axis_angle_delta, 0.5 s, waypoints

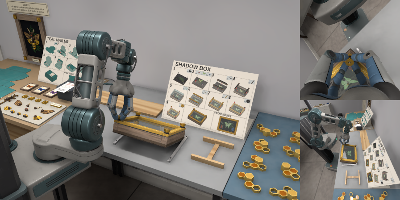R 364 -33 143, -39 -14 -91, 88 23 -42, 18, tips 0 -19 156, 18 0 156, 0 17 157, -18 0 157. Base. Camera -344 -940 846, 62 62 -48, 69 -72 -4

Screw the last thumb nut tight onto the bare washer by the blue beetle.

position: -1.1 -0.2 -1.1; rotation: 0.22 -0.97 -0.04 4.5; gripper: 0.3; thumb: 0.0 2.4 -1.5; index: -3.4 0.2 -2.4; middle: 0.1 -3.6 -2.6; ring: 3.8 0.2 -2.8
base: 0.0 0.0 0.0
